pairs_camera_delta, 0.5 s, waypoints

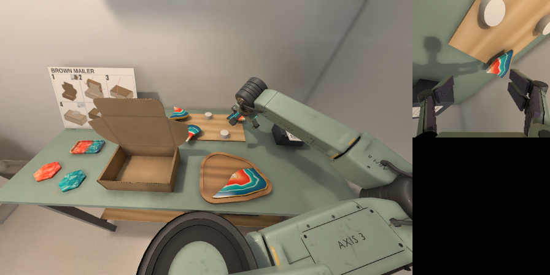R 181 -88 636, 21 16 97, -63 -73 26, 100. Base. Camera 515, 0 -68 -73

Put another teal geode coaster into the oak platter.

position x=-1 y=-57 z=+77 rotation rx=-27.8 ry=-12.0 rz=-3.4 | base forward=+1 left=+0 turn_left=+0.0
